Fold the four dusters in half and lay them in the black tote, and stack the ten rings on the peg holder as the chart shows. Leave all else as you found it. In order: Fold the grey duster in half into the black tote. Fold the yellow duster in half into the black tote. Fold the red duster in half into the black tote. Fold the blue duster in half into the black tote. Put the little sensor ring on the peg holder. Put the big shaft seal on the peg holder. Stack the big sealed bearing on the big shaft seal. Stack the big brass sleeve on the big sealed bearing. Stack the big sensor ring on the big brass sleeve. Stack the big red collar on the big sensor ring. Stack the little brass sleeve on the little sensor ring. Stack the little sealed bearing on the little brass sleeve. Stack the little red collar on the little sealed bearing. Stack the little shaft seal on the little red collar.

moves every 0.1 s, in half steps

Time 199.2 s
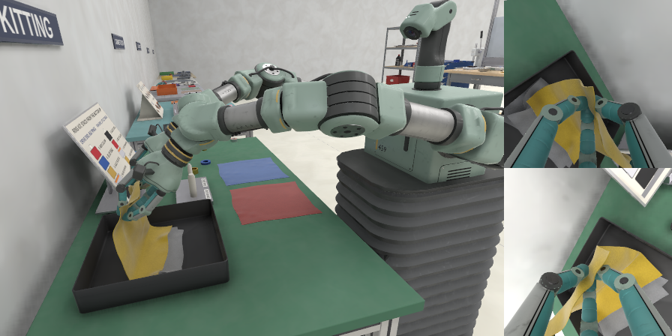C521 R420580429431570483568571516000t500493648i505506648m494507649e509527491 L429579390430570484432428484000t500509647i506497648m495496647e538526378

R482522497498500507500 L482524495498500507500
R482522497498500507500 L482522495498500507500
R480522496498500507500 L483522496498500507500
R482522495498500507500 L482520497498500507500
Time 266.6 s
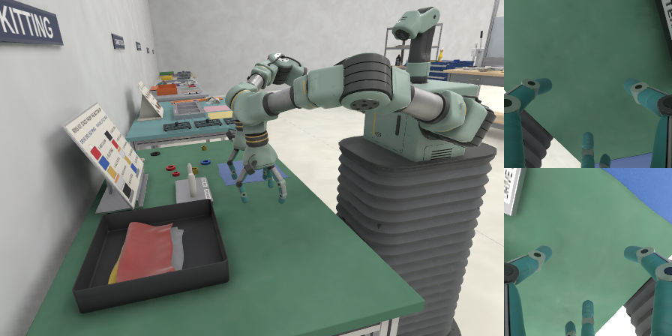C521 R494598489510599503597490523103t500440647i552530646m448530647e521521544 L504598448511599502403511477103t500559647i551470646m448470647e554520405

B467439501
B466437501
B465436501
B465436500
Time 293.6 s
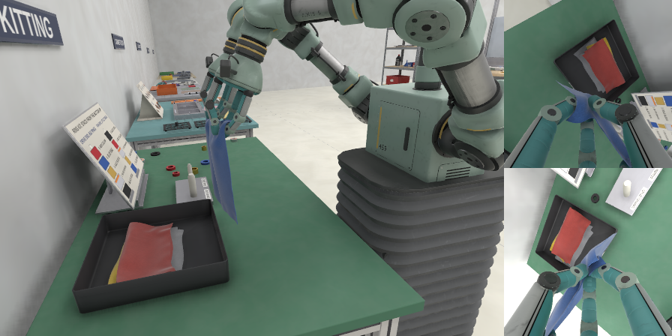C521 R471541443459591491589542520001t500492648i507506648m493506648e530490511 L480541404458591491411458481000t500508648i506494648m495496649e564490371

B507512500
B503506499
hold
hold
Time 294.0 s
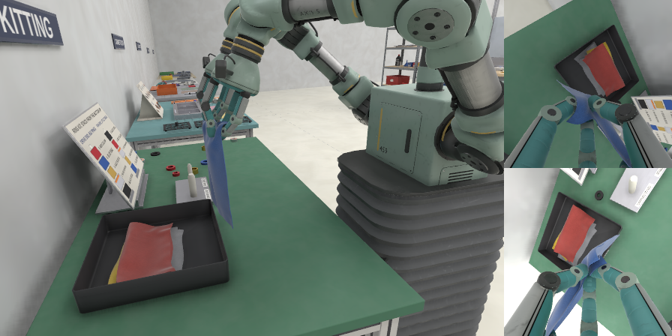C521 R470541440459591491589542519001t500492648i507506648m493506648e529490508 L479541401458591491411457481000t500508648i506494648m495496649e563490367

hold
hold
hold
hold
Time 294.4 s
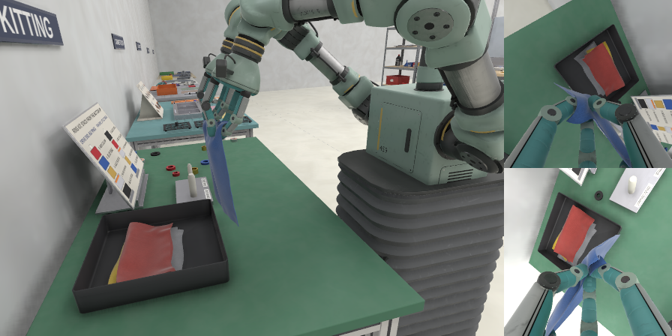C521 R470541440459591491589542519001t500492648i507506648m493506648e529490507 L479541401458590491411457481000t500508648i506494648m495496649e563490367

hold
hold
hold
hold
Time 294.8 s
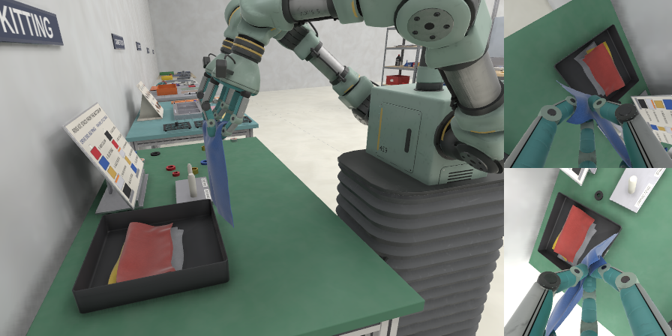C521 R470541440459591491589542519001t500492648i507506648m493506648e529490507 L479541401458590491411457481000t500508648i506494648m495496649e563490367

hold
hold
hold
hold
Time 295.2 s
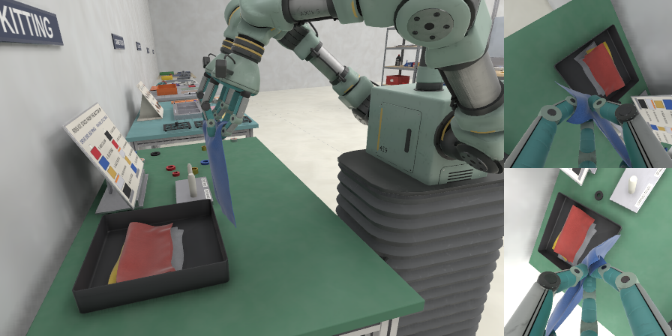C521 R470541440459591491589542519001t500492648i507506648m493506648e529490507 L479541401458590491411457481000t500508648i506494648m495496649e563490367

hold
hold
R503498500
hold
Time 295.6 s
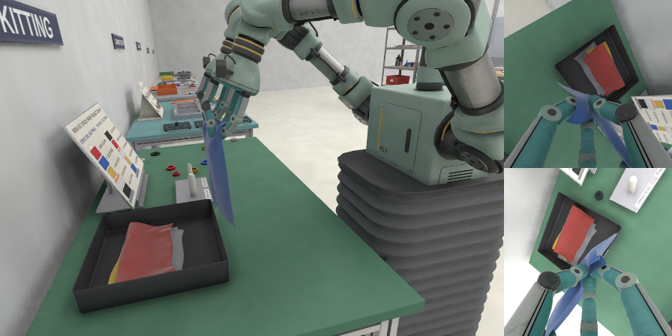C521 R470541440459591491589542519001t500492648i507506648m493506648e529490507 L479541401458590491411457481000t500508648i506494648m495496649e563490367

hold
hold
hold
hold
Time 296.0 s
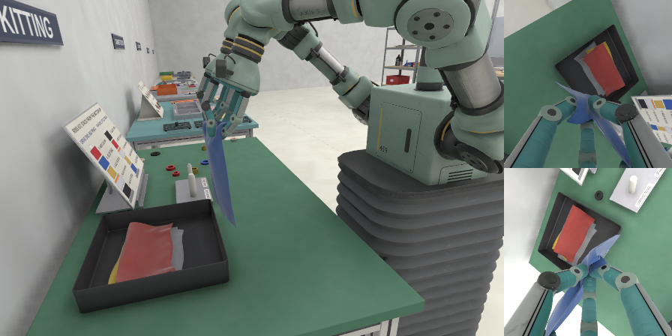C521 R470541440459591491589542519001t500492648i507506648m493506648e529490507 L479541401458590491411457481000t500508648i506494648m495496649e563490367

R498498501 L497498500
R493498498 L490498498
R486496496500500503500 L481500493500500503500
R482496495498500504500 L474500491
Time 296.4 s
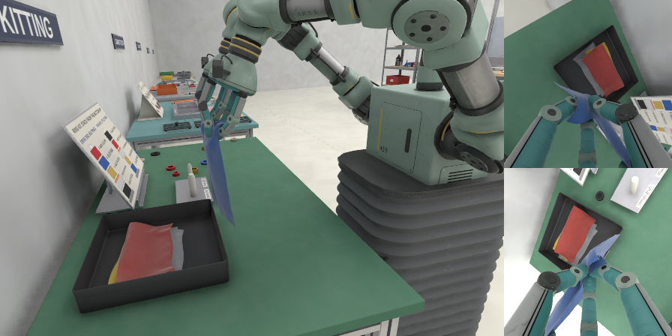C521 R469541440459591491589542519001t500492648i507506648m493506648e529491506 L477541400458590491412457481000t500508648i506494648m495496649e562491367

R475496493500500506500 L465498491498500504500
R471498491500500506500 L460498490498498507500
R469502492498498507500 L458504489
R469506492498498507500 L461510489498498507500
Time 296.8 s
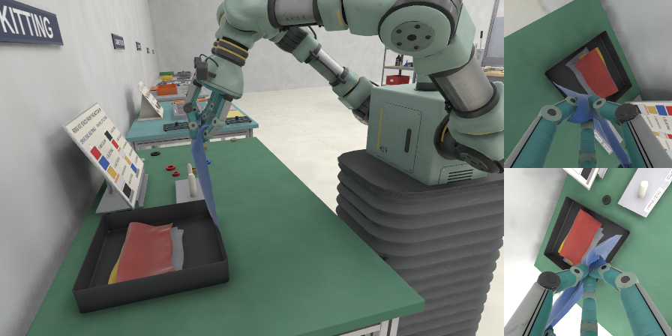C521 R463541438456589491587545519001t500492648i507506648m493506648e527493503 L470541398455589490413454481000t500508648i506494648m495496649e558494370

R472512492498500507500 L465516491
R473520494500500506500 L469522492498500507500
R475528495497500505500 L472528492
R476532494497500505500 L475532493500500506500
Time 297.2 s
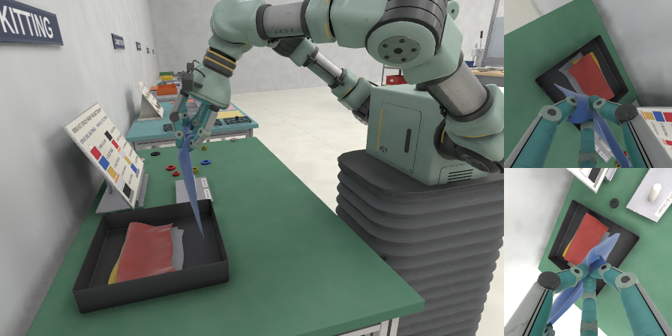C521 R457544437453587490585549519001t500492648i507506648m493506648e525496502 L463546396453587489415451481000t500508648i506494648m495496649e554497370

R480532496498500504500 L480530496500500506500
R485526498500500506500 L485528498500500506500
R490520498 L489520496
R494514500 L493514498500500503500
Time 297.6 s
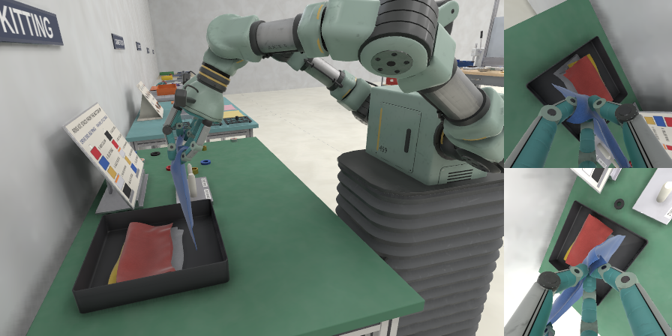C521 R453550436450586489584551519001t500492648i507506648m493506648e522499502 L459551395450586489416449481000t500508648i506494648m495496649e552501369

R497506500 L497506500
hold
hold
hold
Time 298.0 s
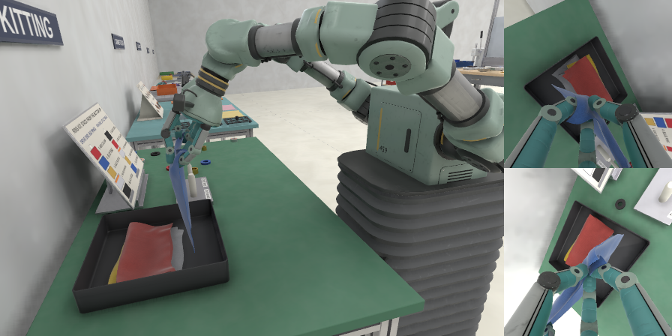C521 R453551435450586489584551519001t500492648i507506648m493506648e522500501 L458552395450586489416448481000t500508648i506494648m495496649e551502369

hold
hold
hold
hold
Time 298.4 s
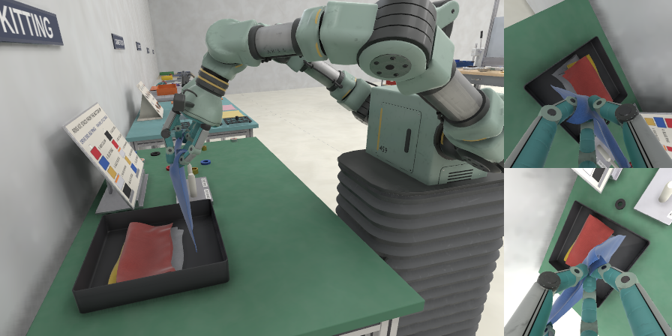C521 R453551435450586489584551519001t500492648i507506648m493506648e521500501 L458552395450586489416448481000t500508648i506494648m495496649e551502369

hold
hold
hold
hold
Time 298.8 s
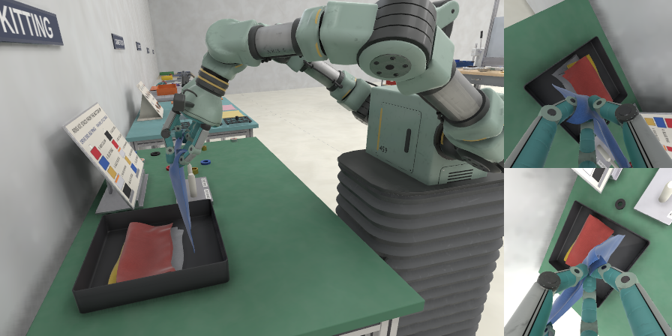C521 R453551435450586489584551519001t500492648i507506648m493506648e521500501 L458552395450586489416448481000t500508648i506494648m495496649e551502369

hold
hold
hold
hold
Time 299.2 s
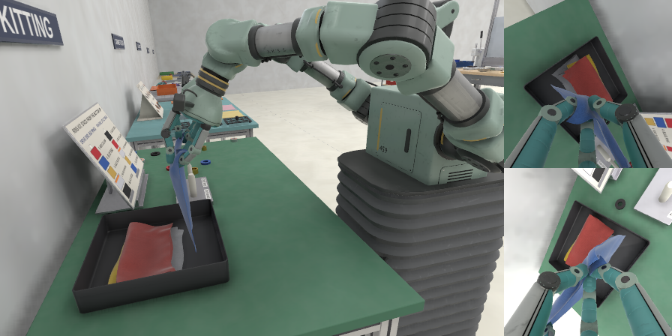C521 R453551435450586489584551519001t500492648i507506648m493506648e521500501 L458552395450586489416448481000t500508648i506494648m495496649e551502369

hold
hold
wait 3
R500500500 L500500500
R496502498500500503500 L497502497498500501500
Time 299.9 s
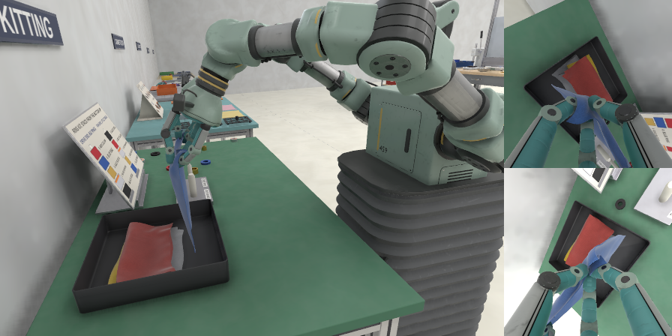C521 R452551435450586489584551519001t500492648i507506648m493506648e521500501 L458552395449586489416448481000t500508648i506494648m495496649e551502369

R490504495 L490504495
R485506495498500504500 L486506493498500504500
R481508493498500504500 L482508492498500504500
R479512491498500507500 L481510490498500504500
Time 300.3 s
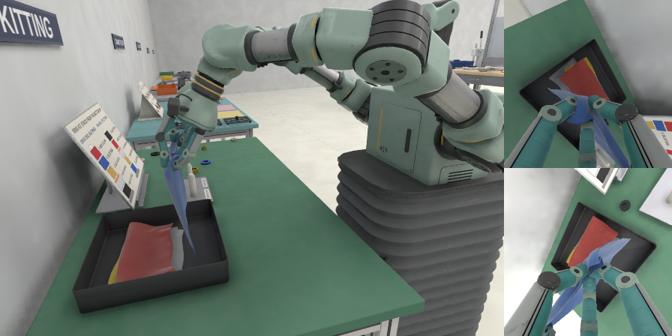C521 R449553434448584488582553518001t500492648i507506648m493506648e520502500 L455554394448585488417447482000t500508648i506494648m495496649e550503370

R476512491498500507500 L478512490500500506500
R476514491498500507500 L478514490498500507500
R476514494498500507500 L478516493498500507500
R478518493498500507500 L479518494498500507500
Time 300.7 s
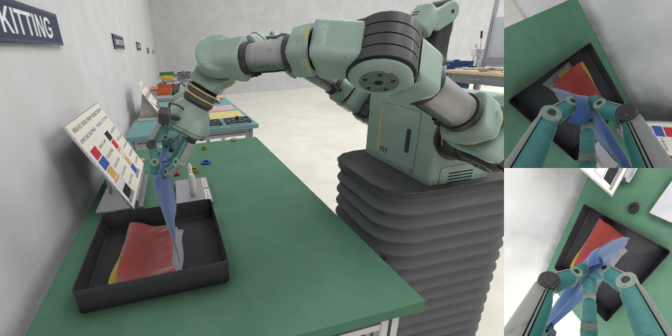C521 R444556432444582487580557518001t500492648i507506648m493506648e518505498 L450557392445582487419443482000t500508648i506494648m495496649e547506370

R478520496498500507500 L479518494498500507500
R479520494498500507500 L480520496498500507500
R480520496498500507500 L480520496497500508500
R480520496498500507500 L483518496499500508500
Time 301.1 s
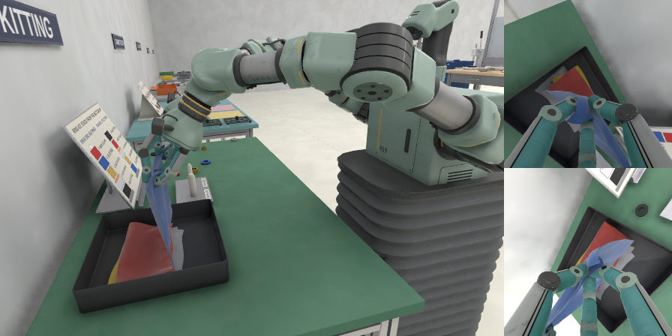C521 R439561431441580487578560517001t500492648i507506648m493506648e516509496 L445561391441580486422440483000t500508648i506494648m495496649e545510370

R482518497498500507500 L485518498498500507500
R483516496498500507500 L486516496498500507500
R483516496498500507500 L485514498498500507500
R482516497500500506500 L485514498500500506500
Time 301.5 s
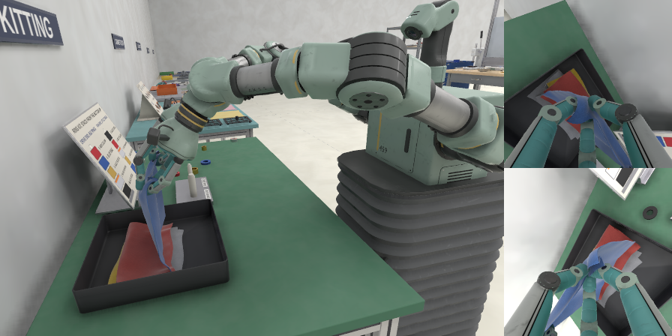C521 R435564430438577486575564517001t500492648i507506648m493506648e515512495 L442565390438577486425436483000t500508648i506494648m495496649e544513370

R482518497500500506500 L485516498500500506500
R482518497500500506500 L485518498500500506500
R482518497498500507500 L483518496498500507500
R482520497498500507500 L483518496498500507500
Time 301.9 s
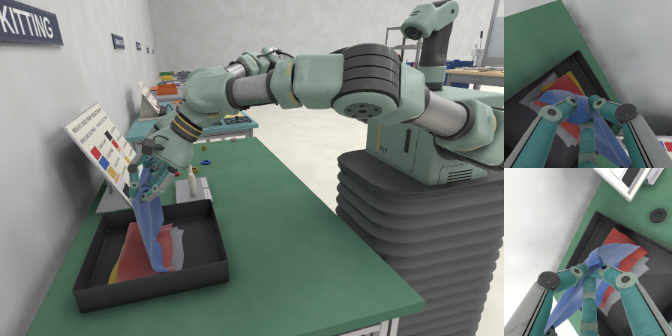C521 R431568429435575486573566516001t500492648i507506648m493506648e513515494 L438568389435575485427434484000t500508648i506494648m495496649e542516370

R482520497498500507500 L483520496498500507500
R480520499498500507500 L483522496498500507500
R479522497498500507500 L482522497498500507500
R479522497498500507500 L482522497498500507500
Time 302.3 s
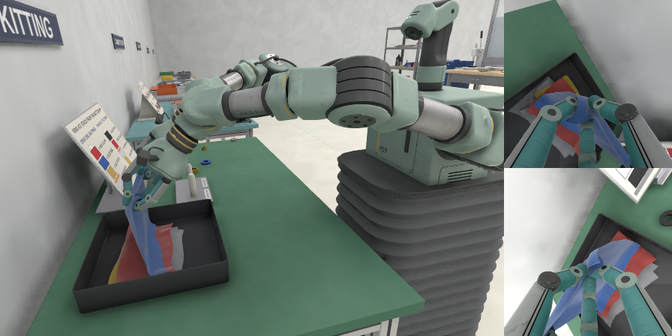C521 R427572428432572485570570516001t500492648i507506648m493506648e512520492 L434573389432572485430431484000t500508648i506494648m495496649e540520371

R479522497498500507500 L482522497498500507500
R480522499498500507500 L483522499498500507500
R480522499498500507500 L482522497498500507500
R482522497498500507500 L482524497498500507500
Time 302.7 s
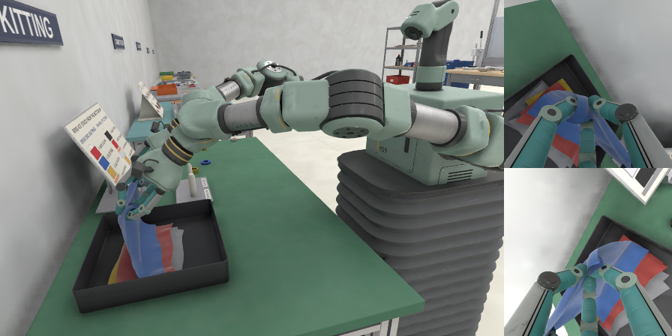C521 R422577428429569484567572515001t500492648i507506648m493506648e510525491 L430578388429569484432428485000t500508648i506494648m495496649e538525372

R480522496498500507500 L482522497498500507500
R480522496498500507500 L483522496498500507500
R480522496498500507500 L482522497498500507500
R480522499498500507500 L483524496498500507500
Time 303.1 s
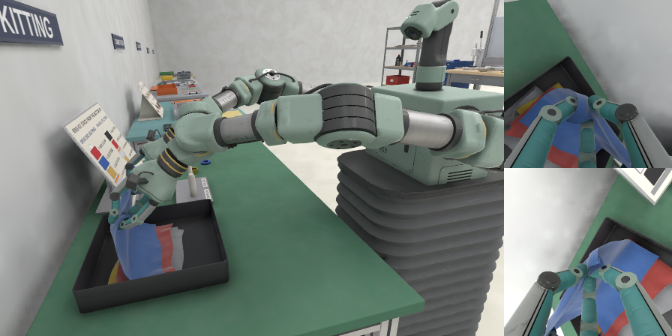C521 R418582427427566483564575514001t500492648i507506648m493506648e509530488 L426582387427566483435425486000t500508648i506494648m495496649e536530374

R480522499498500507500 L483522499498500507500
R480522499498500507500 L485522498500500506500
R482520497499500508500 L483522499498500507500
R482520497499500508500 L483522496498500507500
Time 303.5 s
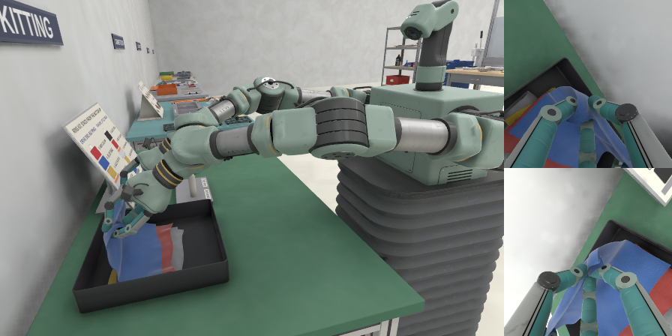C521 R413586426424563483561578514001t500492648i507506648m493506648e508536485 L422587386424563483438422487000t500508648i506494648m495496649e534535376

R485518498 L485518498498500507500
R487516501498500504500 L489516499500500506500
R492510499498500504500 L493510501
R496508501 L497508500500500503500
